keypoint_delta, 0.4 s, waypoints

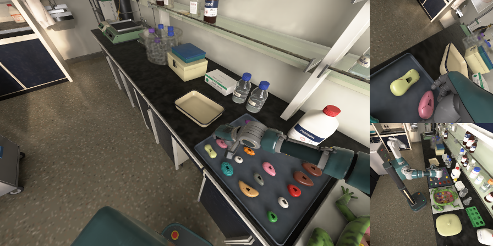R 176 576 369, 15 98 14, -67 0 74, 49, tips 15 3 125, 16 89 125, 6 43 75, -10 40 66, -21 39 60. Base. Head 27 49. Camera 602, 0 76 65, 100 0 0

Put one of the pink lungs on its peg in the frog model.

R500505500495500506506501494t500505500i500495500m500500499r500500499l500500500 B500500500
